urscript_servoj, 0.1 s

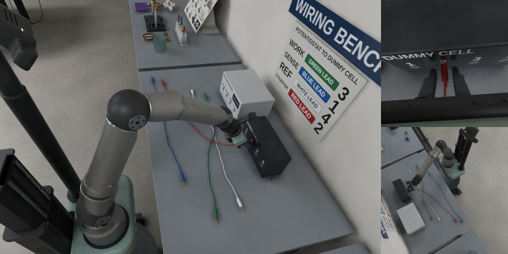R joints -24 20 -3 106 -34 21 48, 627 170 58, 63 0 -78, 1 -100 0, 27. Torso joints 365. Base. Camera 222 -343 796, 19 64 -74, 97 -22 7
servoj([-0.4129, 0.3436, -0.0607, 1.8459, -0.5903, 0.3672, 0.8425])
rq_move(192)
set_torso([0.365])
set_base([0.000, 0.000, 0.0000])

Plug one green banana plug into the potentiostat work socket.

servoj([-0.4129, 0.3386, -0.0581, 1.8442, -0.5872, 0.3736, 0.8395])
